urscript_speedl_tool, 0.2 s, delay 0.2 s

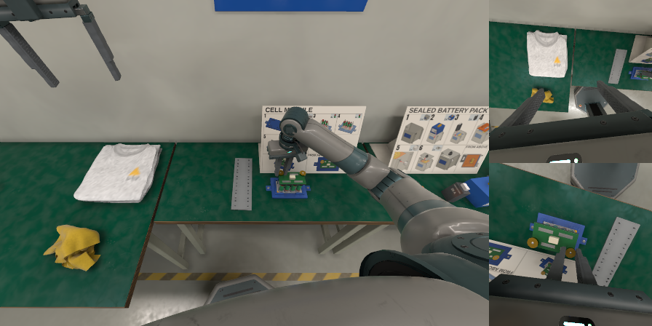R 147 630 438, 0 100 0, -99 0 -12, 23. L -379 233 435, 0 100 0, 98 0 22, 128. Base. Camera 1533, 0 79 61, 100 0 0

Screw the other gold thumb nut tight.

speedl(in_tool([0.000, 0.000, 0.000, 0.00, 0.00, 2.03]), a=5) # right
rq_move(255) # right
speedl(in_tool([0.000, 0.000, 0.000, 0.00, 0.00, 0.00]), a=5) # left
rq_move(0) # left
set_base([0.000, 0.000, 0.00])
